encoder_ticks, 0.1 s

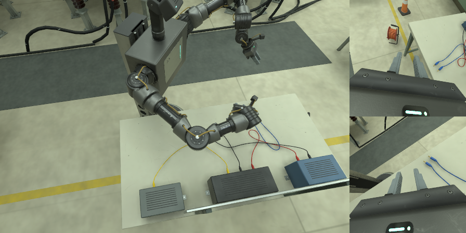R joints 82 21 -72 77 -70 28 -131, 560 -12 966, -22 73 -65, 97 24 -5, 32. L joints 120 52 -117 130 -69 -33 -10, 562 341 1007, 72 7 -69, 10 -100 0, 32. Torso joints 673. Base. Camera 481 -667 1828, -23 43 -87, 90 45 -1
2986,2292,1224,2926,1255,2365,554,32,3415,2639,717,3530,1267,1669,1931,32,673,0,0,2048

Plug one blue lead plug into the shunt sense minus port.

3024,2166,1119,2745,1261,2358,471,32,3415,2640,717,3531,1268,1669,1930,32,672,0,0,2048
